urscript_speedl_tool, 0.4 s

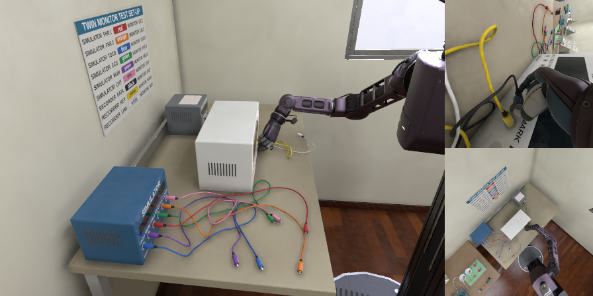R 139 622 1099, -57 79 23, -13 18 -97, 2, tips 15 28 90, 15 49 91, 5 38 53, -8 37 47, -19 36 42. Base. Camera 666, -2 49 87, 100 4 0

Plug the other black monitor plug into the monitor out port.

speedl(in_tool([-0.002, -0.001, 0.004, 0.00, 0.00, 0.00]), a=5)
rq_move(255)
set_thumb([0.001, 0.013, -0.010])
set_index([0.002, -0.012, -0.012])
set_middle([0.000, 0.000, 0.000])
set_ring([0.000, 0.000, 0.000])
set_little([0.000, 0.000, 0.000])
set_base([0.000, 0.000, 0.000])
